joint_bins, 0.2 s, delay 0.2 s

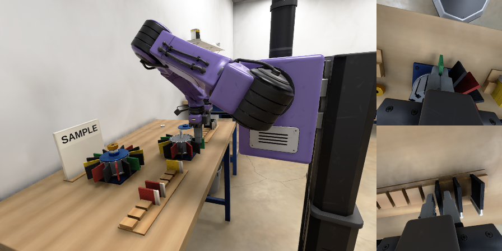R joints 112 77 56 103 -61 -92 44, 467 -413 900, 0 0 -100, 14 -99 0, 19. L joints 120 0 61 104 -44 -69 -65, 365 -70 927, 0 0 -100, -14 99 0, 5. Torso joints 750. Base. Camera 13 627 1231, 48 -83 -29, -88 -48 -7

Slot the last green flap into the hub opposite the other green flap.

128 128 128 127 128 128 128 0 127 128 128 127 128 128 128 51 128 128 128 128
